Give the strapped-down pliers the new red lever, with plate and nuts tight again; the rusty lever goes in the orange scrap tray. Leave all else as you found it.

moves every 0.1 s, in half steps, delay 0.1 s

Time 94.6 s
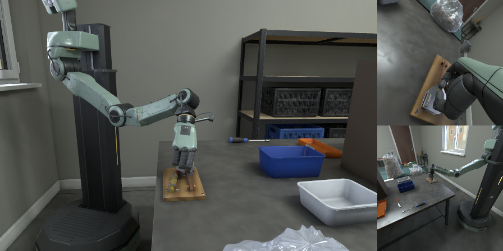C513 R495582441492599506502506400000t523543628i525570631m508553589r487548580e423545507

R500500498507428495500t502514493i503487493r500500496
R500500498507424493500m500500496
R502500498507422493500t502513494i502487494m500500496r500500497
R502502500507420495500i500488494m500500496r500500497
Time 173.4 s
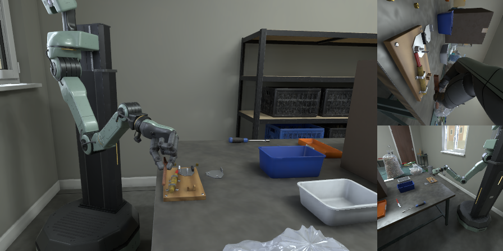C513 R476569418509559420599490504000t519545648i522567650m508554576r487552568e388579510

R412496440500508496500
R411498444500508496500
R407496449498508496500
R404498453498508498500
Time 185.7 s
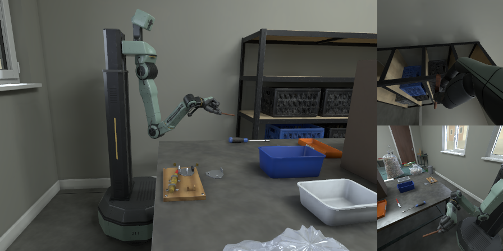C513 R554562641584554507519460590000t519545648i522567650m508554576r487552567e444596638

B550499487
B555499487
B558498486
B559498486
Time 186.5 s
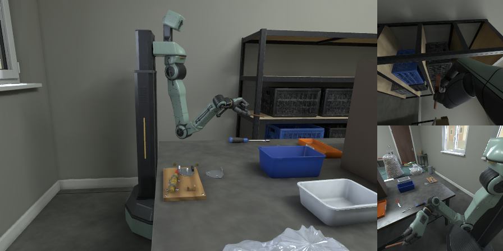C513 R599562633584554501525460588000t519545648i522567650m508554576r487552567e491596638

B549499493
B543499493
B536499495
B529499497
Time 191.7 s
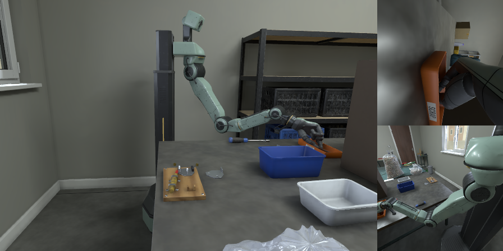C513 R660585524520560422598493520000t520544648i522567650m508553577r487552568e555577610

hold
Rt501503499i501496499
Rt501500500i500499500
Rt500499500i500501500
hold
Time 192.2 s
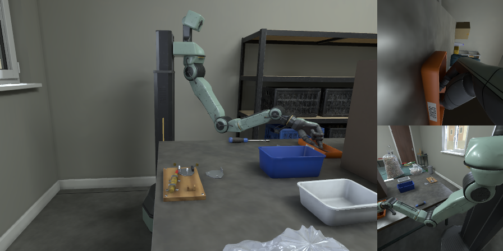C513 R660585524520560422598493520000t519543648i522568651m508553577r487552568e555577610

Rt500499500i500501500
Rt500499500i499501500
Rt500496500i499504500
Ri500503500
Rt501496500
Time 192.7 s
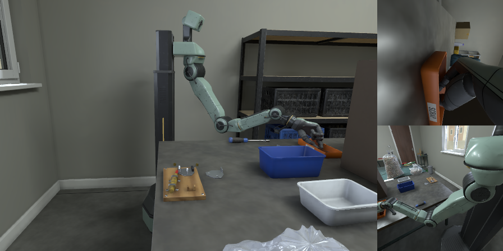C513 R660585524520560423598493520001t519542648i521569650m508553577r487552568e555577610

Rt501496500i500504500
Rt501496500i499504500
R500498500t501495501i499505501
R500492500i498507501
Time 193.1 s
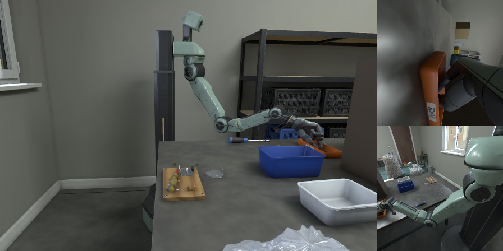C513 R660585524520560423598493520000t519541647i522568649m508553577r487552568e556577610

R500484500t501495501
R498470500i499505501
R496458498500502502500t500500501m500499513r500497512
R487452495501500508500t500504499i501496499m500499512r500497511
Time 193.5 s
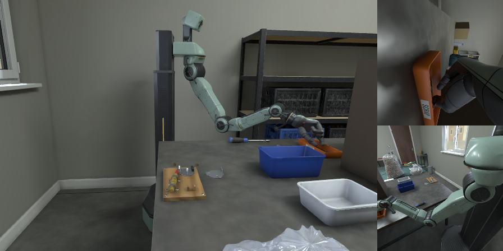C513 R660580524520560423598493520009t520536648i521575651m508553577r487551569e556576609

R473450493502500514500t499502500i500498499m499500510r500498509
R454452487503500524500t499502500i500498500
R437456481504500532500m500500501
R423460477505500540500
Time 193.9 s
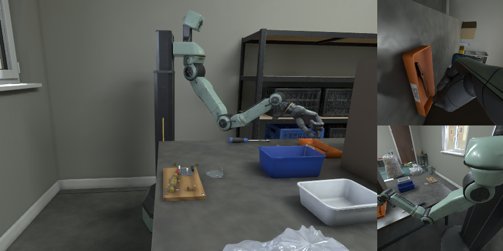C513 R652569522512563423598506521005t519539649i521574650m508552589r487548580e559573605

R412468474506500548500
R408472473508500549500
R408474473508500547500
R416478476505500544500
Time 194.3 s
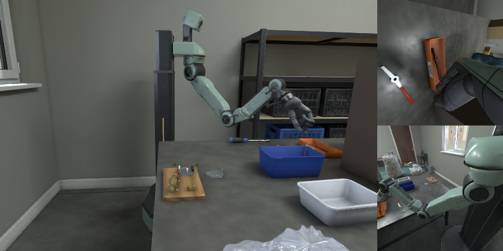C513 R632563517491566426590537522005t519539649i521573650m508552589r487548580e563565596

R431482480505500538500
R452486488505500528500
R469492492504502518500
R481496494501502512500
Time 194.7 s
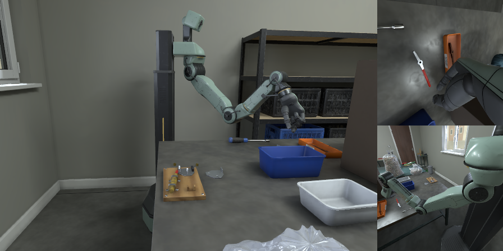C513 R618559513476565428578557525004t519539649i521573650m508552589r487548580e565558590

hold
hold
hold
Rt500498500i500503500
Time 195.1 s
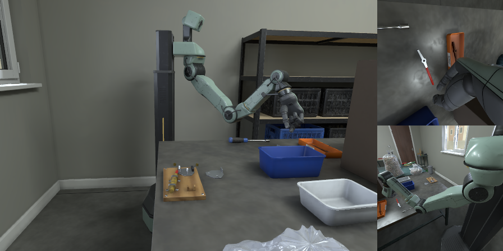C513 R616559512473564428576560524004t519539649i521573650m508552589r487548580e565557589

Rt500488502i499515502
Rt500472503i499527503
Rt500457500i498540500
Rt501464498i500531498
Rt501477496i500524495
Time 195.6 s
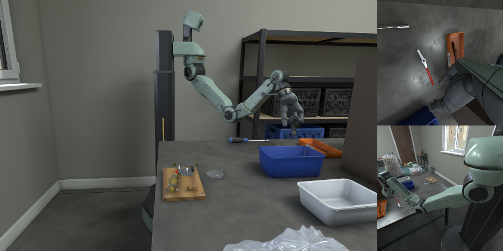C513 R616559512473564428576560524045t519513652i520602653m508552589r487548580e565557589

Rt500488497
Ri500506498
hold
R500502500502502498500t500508501i500497501
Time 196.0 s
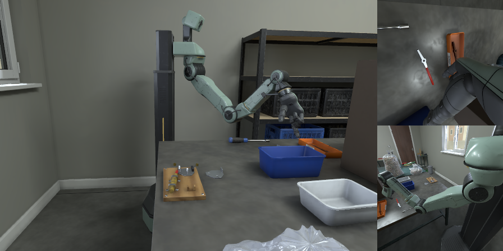C513 R616559512473564428576560524082t519488648i520625648m508552589r487548580e565557589

R500508502507504495500t500512501i500493501
R502518504517506492500t500512501i500490502
R505528505529512488500t500510500i500490501
R507536507536516483500t500509500i500490500
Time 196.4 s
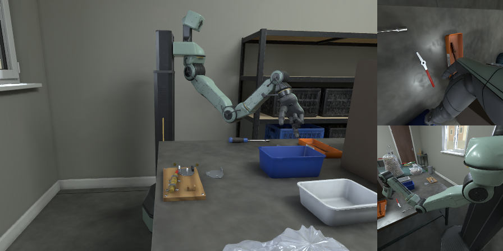C513 R616561513473569433579556526068t519498649i520617650m508552589r487548580e564556588

R507544509542518481500t500510500i500490500
R507546509544518481500t500509496i500490499
R507546507546518478500t501511489i500490493
R505546507544518479500t502510484i501490488
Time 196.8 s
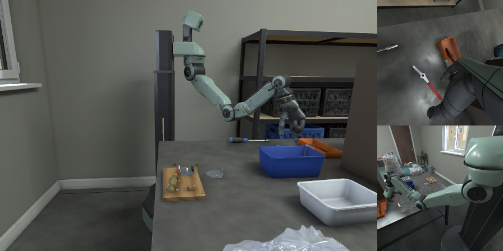C513 R618570516475587457587539528052t519508649i520606650m508552589r487548580e561553582

R503544508540516481500i501491483
R503536506532514484500t501506490i502492487
R502524504521510489500t501507495i502491493
R502514502511506495500t500510497i501490498
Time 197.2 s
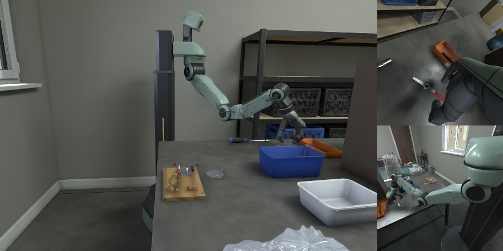C513 R620581519486599492596516525031t522521632i521590633m508552589r487548580e556552577

Rt500509499i501490500
Ri501495500
Ri501495500
Rt500505500
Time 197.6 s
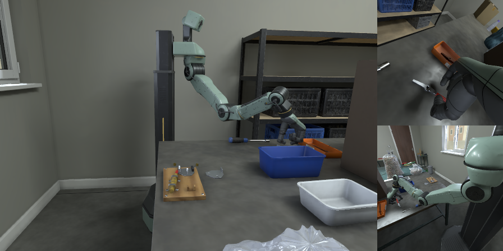C513 R620583519488599497597513523015t522532629i523579631m508552589r487548580e555552576

Rt500498499i500496499
Rt501506497i501490496m500500497r500500497
Rt501500500i500499500m499500500r500500501
Rt500502501i500502501m500500501r500500501
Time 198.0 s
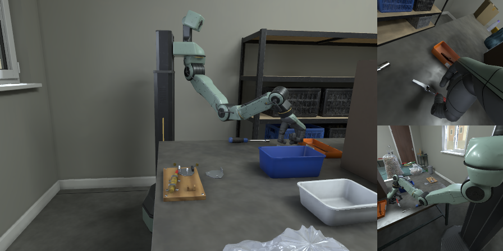C513 R620583519488599497596513523010t522534628i524574630m508552589r487548579e555552576

Ri499505502
Rt500501500
Rt500501500
hold
hold
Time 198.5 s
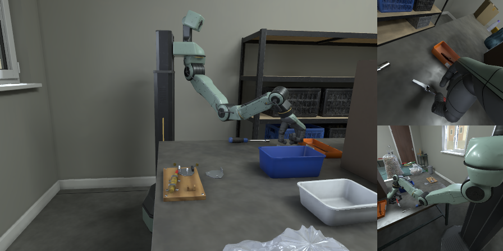C513 R620583519488599497596513523008t522537629i524576631m508552590r487548580e555552576

R500504502t500501500
R500508500
R500514500
R498518500
R500520500
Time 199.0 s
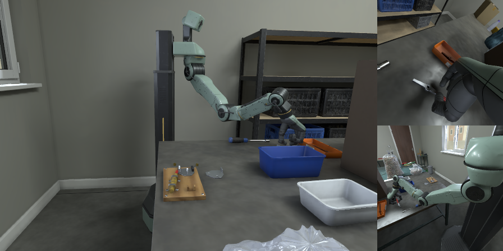C513 R620584519488599497596513523007t523538629i524576631m508552590r487548580e554552577

R500520500
R500518500
R500514500
R500508500
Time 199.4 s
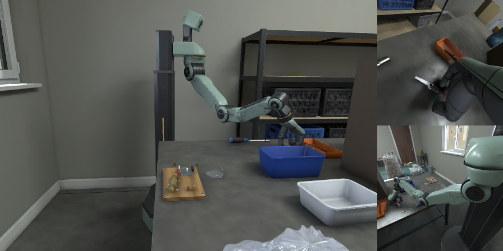C513 R620588519488599497596513523007t523538629i524576631m508552590r487548580e554554577

R500504500
R500502500
hold
Ri500499500
hold
Ri500498500
Rt500504500i501496500
Ri501495500
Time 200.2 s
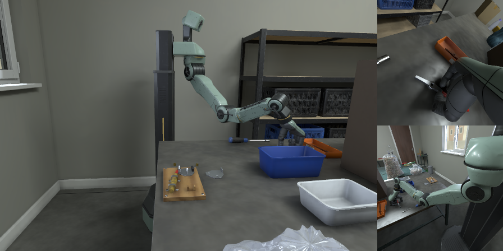C513 R620590519488599497597513523007t523538629i524575630m508552590r487548580e554554578

hold
Rt500503500i500496501
Ri500496501
Rt499503500i500496501
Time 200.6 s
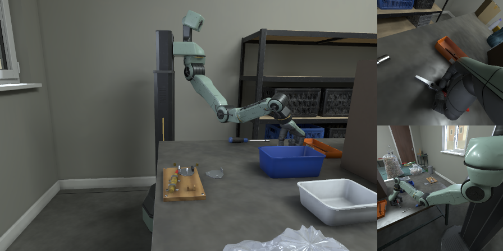C513 R620590519488599497596513523001t523541629i525570630m508552590r487548580e554554578

Rt500500499i500499499
Rt500503498i500497498m500500498r500500498
Rt501506496i501494496m500499496r500500496
Rt501508496i501493496
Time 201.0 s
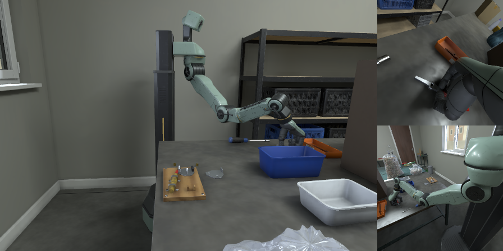C513 R620590519488599497596513523000t522543629i525567630m508552589r487548580e554554578

Rm500500496r500500496
Rt501508497i502492496m500500496r500500497
Rm500500496r500500497
Rm500500496r500501497
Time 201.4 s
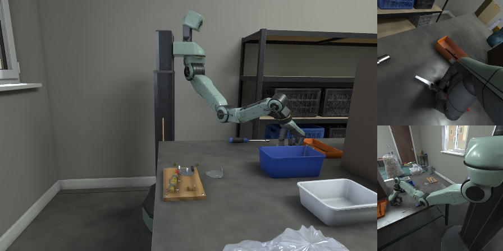C513 R620590519488599497596513523000t522543628i525567630m508552585r487548575e554554578

R500498500m500500496r500501497
R500494500
R500484500m500501497r500501497
R500472500
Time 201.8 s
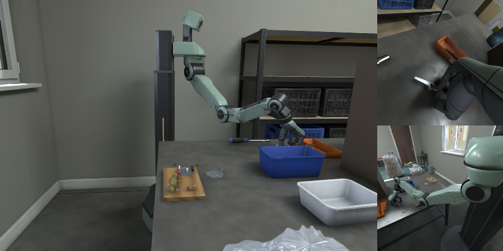C513 R620590519488599497596513523000t523544628i526567631m508552579r487549571e554554578

R500462500
R500456500m500501498r500501498
R500464502
R500476502
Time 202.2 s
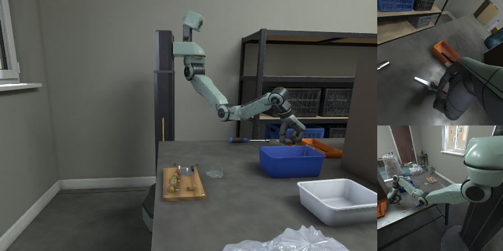C513 R620582519488599497597513523000t522544628i526567631m508553577r487550568e555552576

R500488500
hold
hold
hold
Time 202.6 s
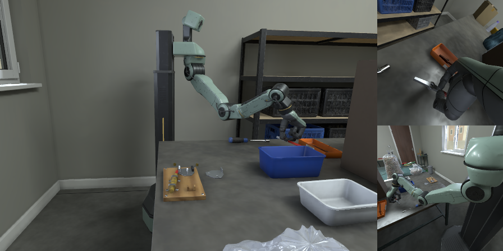C513 R620579519488599497596513523000t522544628i526567631m508554576r487551567e555550576

R500494500
R500482500e500484500
R500466500e498468500
R500454502e500458500
R500450502e500456500
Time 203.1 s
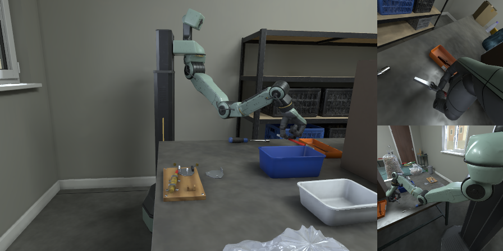C513 R620575519488599497596513523000t522544628i526567631m508554576r487551567e555547575

R500454500e500458500
R500460500e498462500
R500466500e498464500
R500476500e496468502
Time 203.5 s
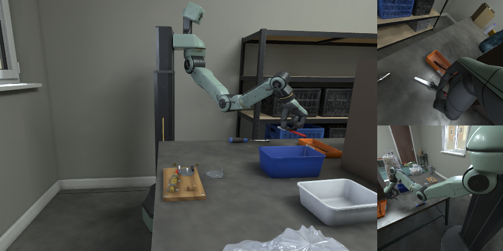C513 R620565519488599497596513523000t522544628i526567631m508554576r487551567e555537575

R500490500e496482502
hold
hold
hold
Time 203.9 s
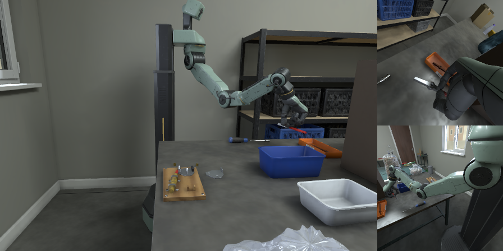C513 R620562519488599497596513523000t522544628i526567631m508554576r487551567e555533576

hold
R496496498496500500500
R492496497490502501500
R485496494482502504500
